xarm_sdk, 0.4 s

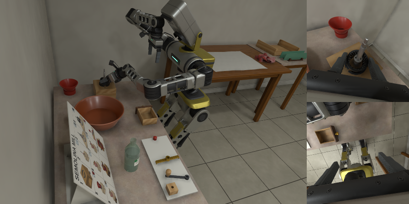R 220 -80 314, 0 0 -100, 0 -100 0, 110. L 498 -180 124, 55 -59 -59, -74 -68 -1, 58. Base. Camera 751 1068 856, -37 -73 -57, -92 37 12
right.set_servo_cartesian([219.9, -80.0, 314.0, -180.0, 0.0, 0.0])
right.set_gripper_position(850)
left.set_servo_cartesian([497.8, -179.9, 123.9, -179.2, -54.1, -48.1])
left.set_gripper_position(445)
base.move(0.0, 0.0, 0.0)

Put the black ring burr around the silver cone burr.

right.set_servo_cartesian([219.4, -80.2, 314.1, -180.0, 0.0, 0.0])
left.set_servo_cartesian([496.1, -177.7, 119.0, -179.6, -53.3, -47.9])
left.set_gripper_position(366)
base.move(-0.1, 0.0, 0.0)
